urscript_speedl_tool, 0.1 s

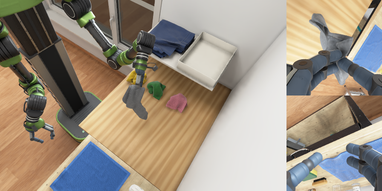R -485 1010 318, 24 91 -34, 86 -4 51, 37, tips 0 -27 146, 12 27 146, -12 27 146. L 17 812 560, -6 94 -33, -19 -33 -92, 0, tips 0 14 143, 12 3 145, -12 1 144. Base. Camera 1241, 4 85 52, 100 -5 0

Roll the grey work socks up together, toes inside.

speedl(in_tool([0.000, 0.000, 0.000, 0.00, 0.00, 0.00]), a=5) # right
rq_move(180) # right
set_thumb([0.000, 0.000, 0.000]) # right
set_index([0.000, 0.000, 0.000]) # right
set_middle([0.000, 0.000, 0.000]) # right
speedl(in_tool([0.000, 0.000, 0.000, 0.00, 0.00, 0.00]), a=5) # left
rq_move(255) # left
set_thumb([0.000, 0.000, 0.000]) # left
set_index([0.000, 0.000, 0.000]) # left
set_middle([0.000, 0.000, 0.000]) # left
set_base([0.000, 0.000, 0.00])
